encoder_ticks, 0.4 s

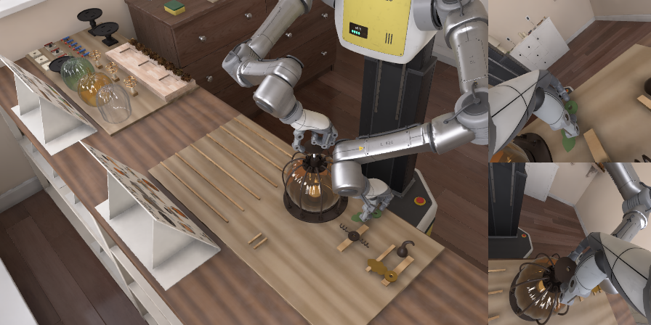R joints 66 18 -41 90 97 -98 -54, 560 74 1002, 0 0 -100, -69 73 0, 35, tips 14 16 127, 16 84 127, 7 48 68, -11 47 60. L joints 69 48 -90 97 106 -91 -134, 513 252 796, 0 1 -100, 97 -25 -1, 19, tips 16 -26 122, 17 -75 124, 7 -47 80, -11 -43 71. Torso joints 737. Base. Camera 1386 620 1903, -51 -51 -69, -63 77 -10
2795,2249,1582,3069,3147,934,1431,35,14,16,127,16,84,127,7,48,68,-11,47,60,2836,2593,1022,3156,3249,1009,526,19,16,-26,122,17,-75,124,7,-47,80,-11,-43,71,737,0,0,2048

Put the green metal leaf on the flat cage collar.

2800,2234,1573,3029,3156,917,1389,19,13,32,124,18,69,124,7,48,68,-11,47,60,2835,2591,1021,3154,3249,1010,525,11,16,-30,122,18,-69,124,7,-47,80,-11,-43,70,737,0,0,2048
